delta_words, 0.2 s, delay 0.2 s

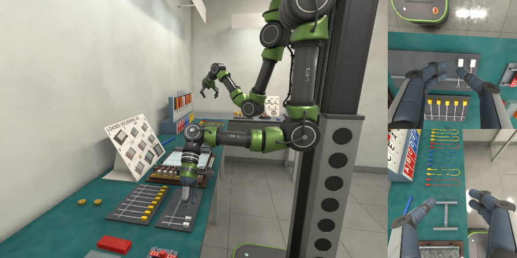R 116 110 1474, 14 78 61, 99 -7 -14, 62, tips 0 -40 146, 12 39 146, -12 39 147. L -17 416 622, 0 100 1, -25 1 -97, 15, tips 0 17 145, 12 -16 146, -12 -16 147. Base. Camera 481, 0 24 97, 100 0 0

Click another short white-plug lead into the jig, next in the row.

R right 0 open 1t500500500i500500500m500500500 L down 17 near 19 ccw 4 close 1t500500500i500500500m500500500 B500500500
